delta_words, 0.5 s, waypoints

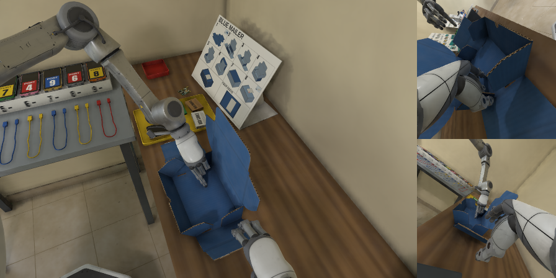R 83 651 239, -14 90 41, -30 -43 85, 87, tips 10 0 134, 25 104 136, 6 102 136, -12 102 131. L -38 776 573, 26 95 18, -44 -4 90, 31, tips 16 -34 134, 23 -114 134, 6 -48 123, -11 -46 122. Base. Camera 795, 0 74 68, 100 1 0

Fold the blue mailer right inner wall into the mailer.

R right 20 down 72 near 16 tipaway 11 tipleft 4 close 26t503514500i500488499m500486500r500488500 L left 2 down 21 away 2 tipaway 4 ccw 1 tipleft 2 close 16t507466485i507503501m498513490r499512491 B500500500
